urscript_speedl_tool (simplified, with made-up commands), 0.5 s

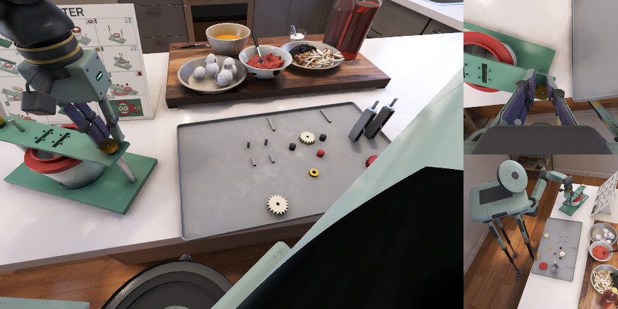R -234 274 275, -1 100 1, 100 1 2, 19. Base. Head -40 50. Camera 423, 0 77 64, 100 0 0

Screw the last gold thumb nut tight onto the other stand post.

speedl(in_tool([-0.002, 0.002, 0.000, 0.01, 0.00, 0.38]), a=5)
rq_move(219)
set_base([0.000, 0.000, 0.000])
set_head([0.00, 0.00])
